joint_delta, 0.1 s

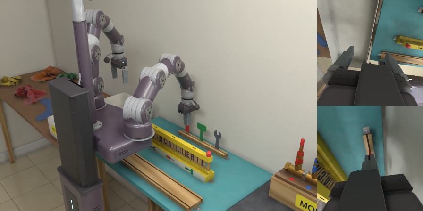R joints -21 54 17 68 0 40 -69, 523 -7 933, 1 0 -100, 100 0 1, 3. L joints 30 4 13 115 0 48 -30, 334 348 1149, 0 0 -100, 0 -100 0, 94. Torso joints 805. Base. Camera -705 -1256 1860, 58 70 -42, 76 -64 -2

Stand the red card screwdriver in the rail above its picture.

R503431506551500512497497 L500499500501500500500500
